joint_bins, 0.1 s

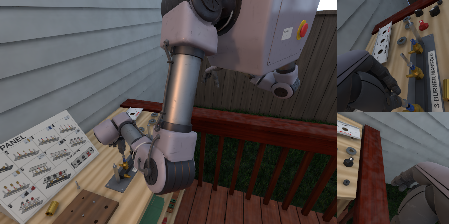R joints -13 21 129 14 -78 13, 399 -330 286, 0 0 -100, 100 0 0, 96, tips 15 -12 123, 26 105 124, 5 106 125, -16 106 122, -40 102 103. L joints -20 24 110 41 -52 -28, 367 322 143, 5 -3 -100, -87 50 -5, 0, tips 15 -41 124, 21 -58 126, 5 -51 125, -11 -41 60, -27 -38 54. Torso joints 692. Base. Camera -257 527 686, 69 -53 -49, -63 -77 -4

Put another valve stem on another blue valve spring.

128 128 128 128 128 128 255 128 128 128 128 128 128 128 128 128 128 128 128 128 128 128 129 127 126 128 129 126 0 128 128 128 128 128 128 128 128 128 128 128 128 128 128 128 128 128 128 128
